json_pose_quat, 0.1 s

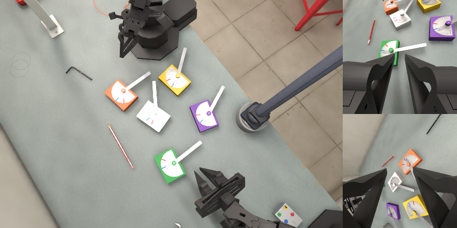R 209 -397 964, 69 29 -67, -35 -67 -65, 46. L 262 18 901, 5 -76 -65, -95 16 -26, 18. Camera 313 -50 1607, -14 -17 -98, -77 64 0
{"right": {"position": [0.209, -0.397, 0.964], "rotation": [0.273, -0.862, 0.299, -0.303], "gripper": 0.046}, "left": {"position": [0.262, 0.018, 0.901], "rotation": [0.228, 0.547, -0.726, 0.349], "gripper": 0.018}}

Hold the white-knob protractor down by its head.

{"right": {"position": [0.206, -0.362, 0.944], "rotation": [0.297, -0.839, 0.407, -0.205], "gripper": 0.041}, "left": {"position": [0.256, -0.014, 0.896], "rotation": [0.230, 0.573, -0.715, 0.327], "gripper": 0.004}}
